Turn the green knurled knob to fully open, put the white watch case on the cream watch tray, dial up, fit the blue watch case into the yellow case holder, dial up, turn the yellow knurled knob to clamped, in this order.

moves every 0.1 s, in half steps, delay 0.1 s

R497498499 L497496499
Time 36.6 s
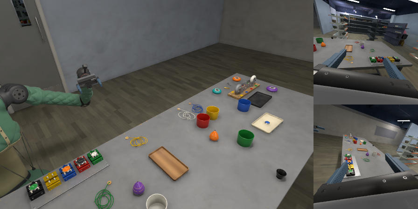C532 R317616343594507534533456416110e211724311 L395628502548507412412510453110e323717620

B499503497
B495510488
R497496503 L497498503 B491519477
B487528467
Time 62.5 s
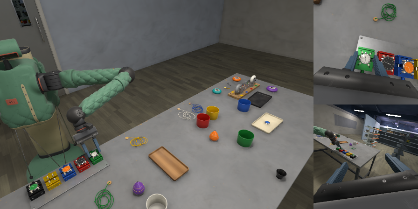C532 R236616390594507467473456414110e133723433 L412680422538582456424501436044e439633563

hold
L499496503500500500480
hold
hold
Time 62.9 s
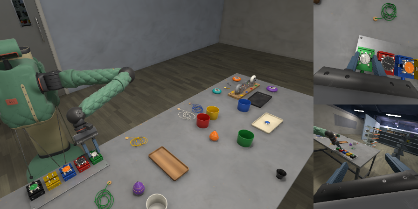C532 R236616390594507467473457414110e133723433 L411680422538582456424501436032e439633563

hold
L498492501
L498484501
L498472501500500500490
L499462503
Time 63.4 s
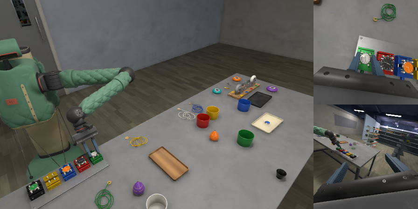C532 R236616390594507467473457414110e133723433 L411678421538582456424500436031e439632563

L502446504
L506422504e497478493
L525420513e498474510
L554440529
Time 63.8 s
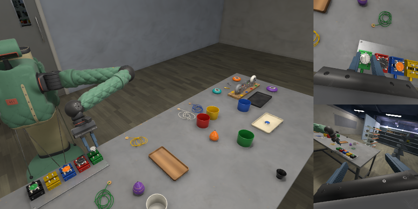C532 R236616390594507467473456414110e133723433 L412667422537582456424500436031e439629563

L578466538
L588486542
L591496543
L591498543e499510548
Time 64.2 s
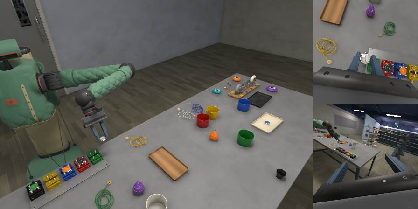C532 R236616390594507467473456414110e133723433 L427659429537582456423500436031e439629574

L589496544
L589494544
L587498543
L588498542
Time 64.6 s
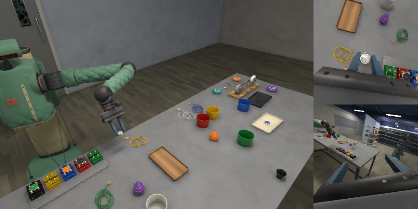C532 R236616390594507467473456414110e133723433 L448659438537582456423500436031e439632587

L589496544
L587494543
L588496542e496502521
L585496539
